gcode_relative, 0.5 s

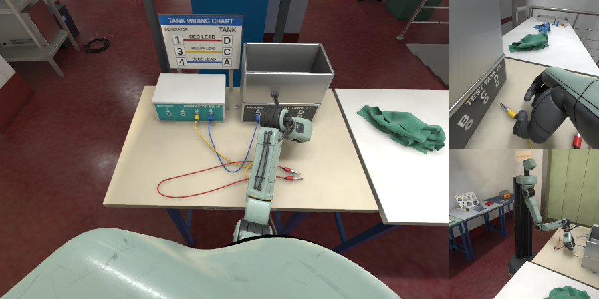R 689 203 69, 35 34 -87, 59 -81 -8, 13, tips 22 34 129, 23 79 131, 8 52 90, -13 48 80. Base. Head 39 55. Camera 86 46 741, 45 37 -81, 63 -78 0

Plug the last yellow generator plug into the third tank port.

G91 G1 X-30.1 Y-19.9 Z42.0 A0.0 B0.0 C0.0 S12.7
